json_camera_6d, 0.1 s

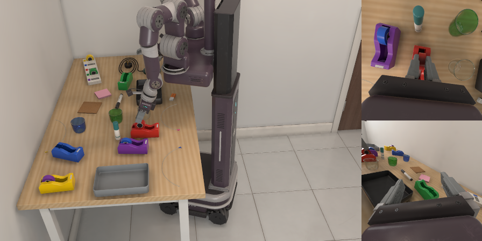R -208 -362 2146, -73 48 -49, -65 -70 29, 94. L -196 -8 1758, -37 75 54, 0 -58 81, 18. Base. Camera 1895, -4 -81 -59
{"right": {"position": [-0.208, -0.362, 2.146], "rotation": [0.206, -0.527, -0.824, -0.653, -0.701, 0.285], "gripper": 0.094}, "left": {"position": [-0.196, -0.008, 1.758], "rotation": [-0.929, -0.303, -0.214, 0.003, -0.582, 0.813], "gripper": 0.018}, "base": [0.000, 0.000, 0.000]}

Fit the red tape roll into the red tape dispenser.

{"right": {"position": [-0.207, -0.362, 2.146], "rotation": [0.206, -0.527, -0.825, -0.653, -0.702, 0.285], "gripper": 0.094}, "left": {"position": [-0.203, -0.005, 1.761], "rotation": [-0.929, -0.303, -0.214, 0.003, -0.582, 0.813], "gripper": 0.000}, "base": [0.000, 0.000, 0.000]}
